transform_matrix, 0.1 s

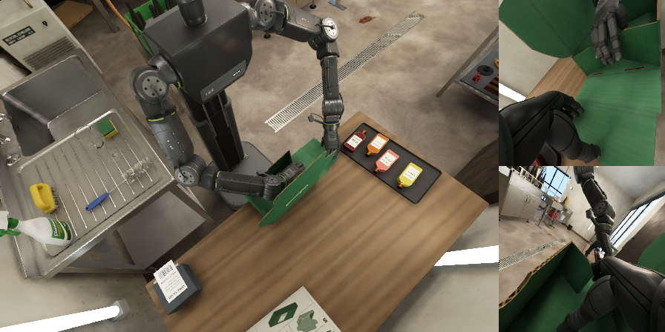R 420 41 26, -13 28 -95, 3 96 28, 81, tips 14 -9 104, 18 90 104, 3 90 106, -11 90 102, -23 88 86. L 448 224 15, 0 -4 -100, -81 58 -2, 58, tips 13 -6 104, 17 -76 105, 3 -77 106, -10 -76 102, -23 -78 91. Base. Camera 664 -282 945, -38 21 -90, 65 75 -10
right matrix: -0.991 0.031 -0.130 0.420 -0.007 0.959 0.283 0.041 0.134 0.282 -0.950 0.026; gripper: 0.081; thumb: 0.014 -0.009 0.104; index: 0.018 0.090 0.104; middle: 0.003 0.090 0.106; ring: -0.011 0.090 0.102; little: -0.023 0.088 0.086
left matrix: -0.581 -0.814 -0.001 0.448 -0.813 0.581 -0.043 0.224 0.035 -0.024 -0.999 0.015; gripper: 0.058; thumb: 0.013 -0.006 0.104; index: 0.017 -0.076 0.105; middle: 0.003 -0.077 0.106; ring: -0.010 -0.076 0.102; little: -0.023 -0.078 0.091
base: 0.000 0.000 0.000

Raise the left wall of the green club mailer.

right matrix: -0.989 0.036 -0.144 0.421 -0.006 0.959 0.282 0.040 0.149 0.280 -0.949 0.016; thumb: 0.013 -0.011 0.103; index: 0.018 0.091 0.104; little: -0.027 0.087 0.087
left matrix: -0.580 -0.815 -0.020 0.448 -0.814 0.580 -0.040 0.225 0.044 -0.007 -0.999 0.004; gripper: 0.063; thumb: 0.012 -0.006 0.104; index: 0.017 -0.077 0.105; middle: 0.001 -0.088 0.107; ring: -0.010 -0.077 0.102; little: -0.023 -0.078 0.090
